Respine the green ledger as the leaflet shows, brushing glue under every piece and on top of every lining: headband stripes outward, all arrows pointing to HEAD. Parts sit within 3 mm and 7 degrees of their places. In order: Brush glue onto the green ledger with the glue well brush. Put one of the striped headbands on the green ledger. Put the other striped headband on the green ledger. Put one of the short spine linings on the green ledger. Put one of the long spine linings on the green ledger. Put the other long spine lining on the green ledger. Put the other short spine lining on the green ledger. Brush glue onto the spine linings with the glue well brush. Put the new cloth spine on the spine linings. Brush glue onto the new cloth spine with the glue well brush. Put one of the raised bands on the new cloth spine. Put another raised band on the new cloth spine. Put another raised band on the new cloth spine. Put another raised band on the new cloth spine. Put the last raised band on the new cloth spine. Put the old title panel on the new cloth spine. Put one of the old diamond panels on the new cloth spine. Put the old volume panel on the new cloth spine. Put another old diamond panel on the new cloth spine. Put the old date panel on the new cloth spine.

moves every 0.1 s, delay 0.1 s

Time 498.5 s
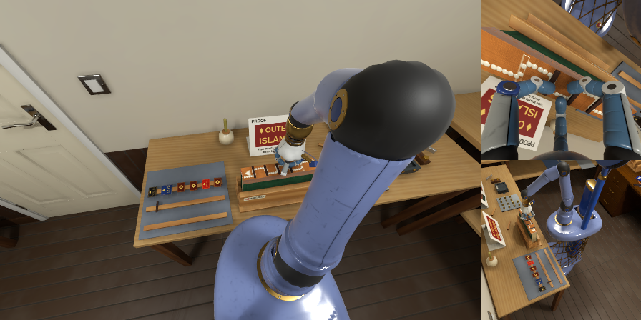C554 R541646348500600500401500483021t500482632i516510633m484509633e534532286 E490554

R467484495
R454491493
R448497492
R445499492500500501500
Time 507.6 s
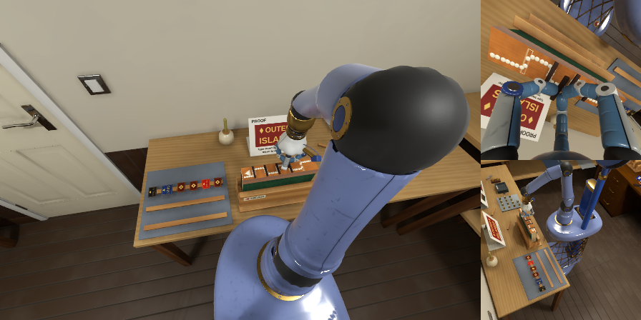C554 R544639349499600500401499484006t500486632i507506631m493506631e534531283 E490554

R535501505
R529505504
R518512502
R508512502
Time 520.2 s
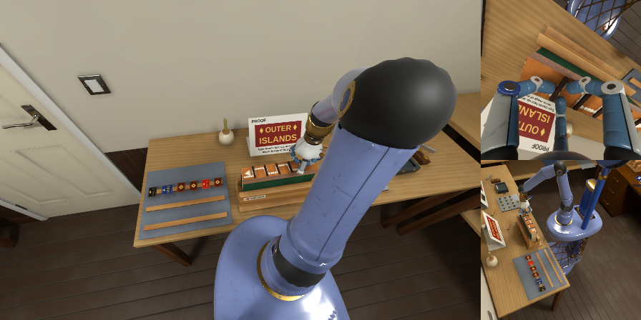C554 R556648351500600500401500484021t500481633i515509633m484509633e539534291 E490554

R496500499
hold
hold
hold
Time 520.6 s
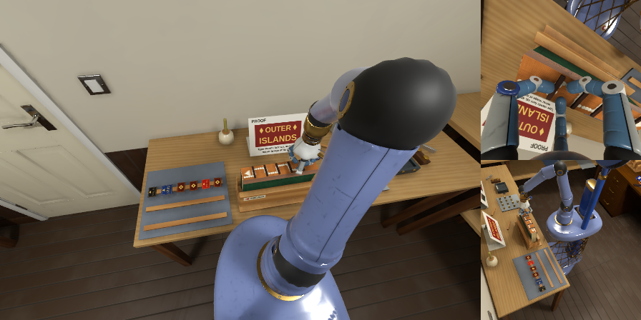C554 R555648351500600500401500484022t500480633i516509633m484509633e538533291 E490554

R499491500t500495500i505503500m495503500
R497481500500502500500t500488499i509506500m490506500
R487478502500507500500t500484502i513508504m486508504
R477482505500512500500t500486508i514508510m485509511
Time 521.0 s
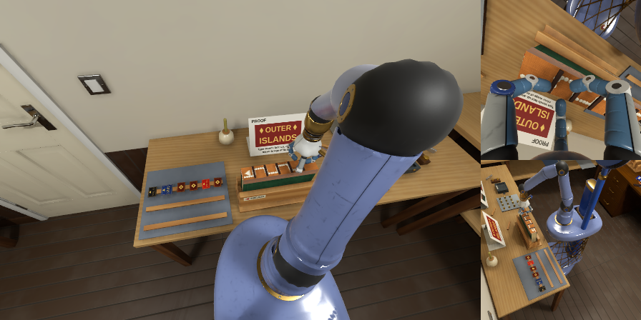C554 R554643351500600500401500486037t500472633i522513633m478513633e537533288 E490554

R470490506500516500500t500486513i512507511m485509513
R467496507500518500500i510505508
R465499506500519500500i506504505m495503504
R466500507500519500500t500497502
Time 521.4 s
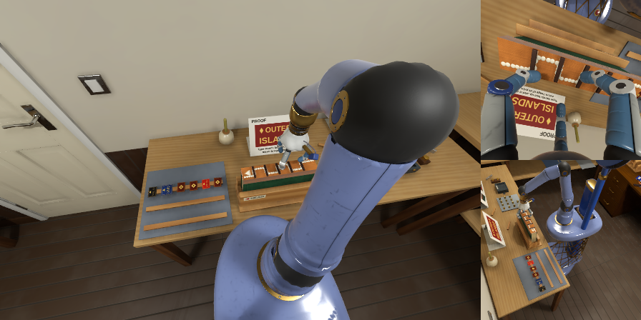C554 R541639353500600500400500510073t500456646i538522645m461523646e534532286 E490554

R465500507500519500500t500499500
R465500507500519501500t500499500
R466500506500519501500
R466500506500519501500
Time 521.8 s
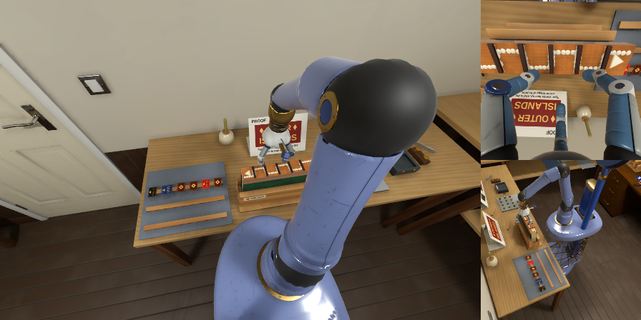C554 R527639356500600500407500536076t500454647i540523647m460523647e532532288 E490554

R466500507500519500500
R466500507500518500500
R465500507500518500500
R465500506500519501500
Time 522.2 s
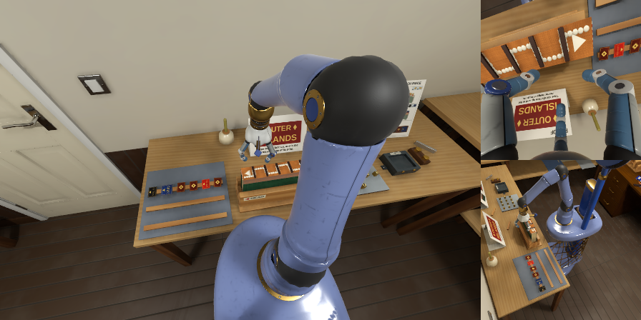C554 R512639359501600500420501560076t500454647i540523647m460523647e529533292 E490554

R466501506500519501500
R466503507501519500500
R466509507501519500500
R465515506500519501500
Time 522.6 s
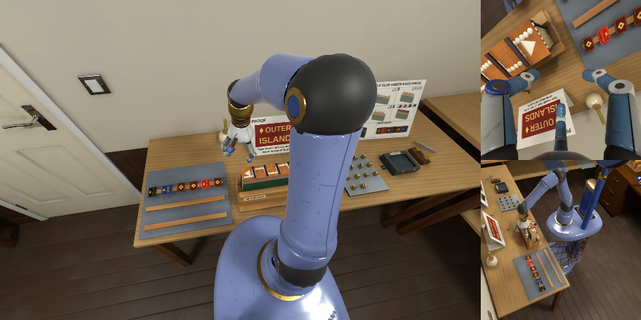C554 R498640362501600500439500580076t500454647i540523647m460523647e524535297 E490554

R466524506500518501500
R468534506500517500500
R471542506501516500500
R473547505501515500500
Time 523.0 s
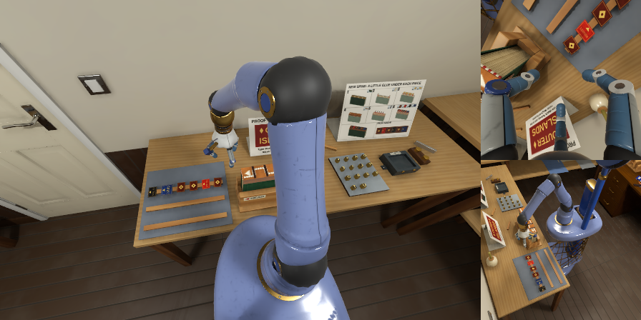C554 R484652364501600499462501592076t500454647i540523647m460523647e517540306 E490554

R476550504501513501500
R479551504501512501500
R483550503501510501500
R486547503501508500500
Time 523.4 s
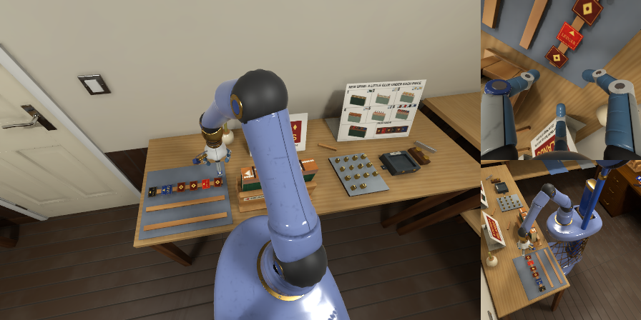C554 R474672366500600499480501598076t500454647i540523647m460523647e507551318 E490554

R491537502501505500500
R496525501
R500512500
hold
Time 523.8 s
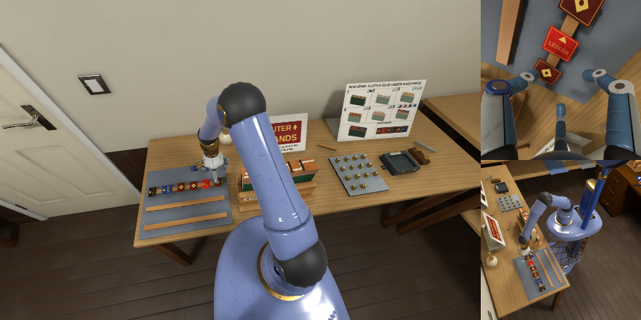C554 R470686367501600500486501599076t500454647i540523647m460523647e499560325 E490554

R501501500
R500500500
Rt500488500i491494500m509495500
Rt500484500i495496503m506497503
Ri495496502m506497502
